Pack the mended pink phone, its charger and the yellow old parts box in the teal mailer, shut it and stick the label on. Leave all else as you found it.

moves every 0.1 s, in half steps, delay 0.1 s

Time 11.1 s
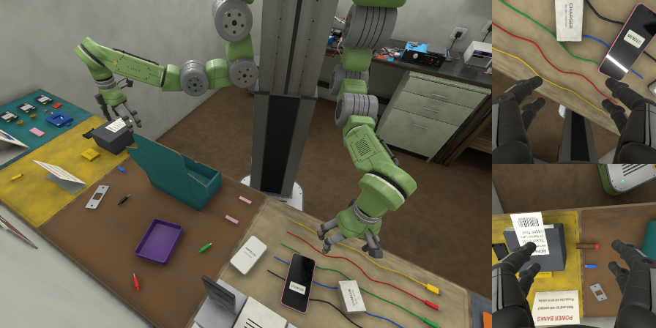C547 R385642435500600500584500446109t518437647i518563647m482563647r482437647e457604448 L568652317500600500400500495087t518551647i518448647m482448647r482552647e581599394

L516498416t500489500i500517500m500517500r500483500
L518498411498498501500t500502500i500503500m500503500r500497500
L518498415t500501499
L516496432t500501500i500496500m500496500r500504500
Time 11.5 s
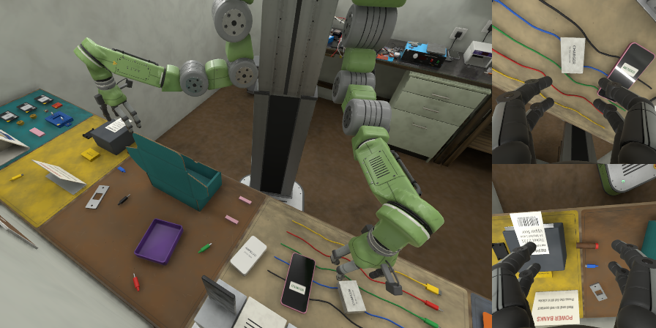C547 R385642435500600500584500446109t518437647i518563647m482563647r482437647e457604448 L570652300500600501400500495069t518545647i518460647m482460647r482540647e580593378

L512494455t500499500i500503500m500503500r500497500
L507496478t500489500i500518498m500518498r500482498
Lt500498500i500499500m500499500r500501500
hold
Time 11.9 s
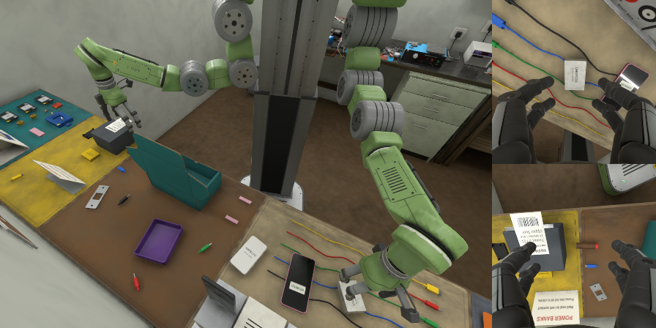C547 R385642435500600500584500446109t518437647i518563647m482563647r482437647e457604448 L572651291500600501400500495057t518540647i518467646m482467646r482533646e581588368

hold
L503500501t500502500
L503504501t500497500i500503500m500503500r500497500
L501526502i500505500m500505500r500495500
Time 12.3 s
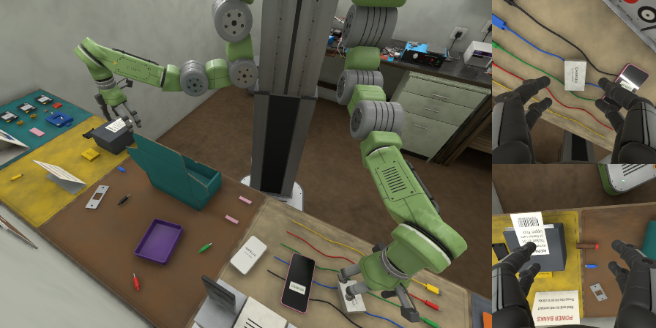C547 R385642435500600500584500446109t518437647i518563647m482563647r482437647e457604448 L572651291500600500400500495069t518543647i518457647m482457647r482543647e581588368

L501552502t500488498i500517497m500517497r500482497
L501572502t500499500i500501500m500501500r500499500
L501576502t500501500i500498500m500498500r500503500
L500562504i500494501m500494501
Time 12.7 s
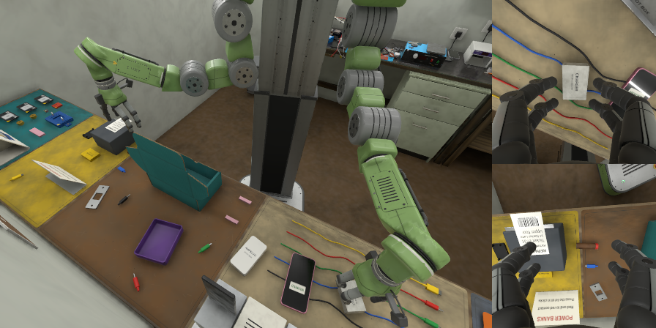C547 R385642435500600500584500446109t518437647i518563647m482563647r482437647e457604448 L572663291500600501400500495054t518536646i518466646m482466646r482534646e581592367

L501542502
L501528502r500501500
L502520504
hold
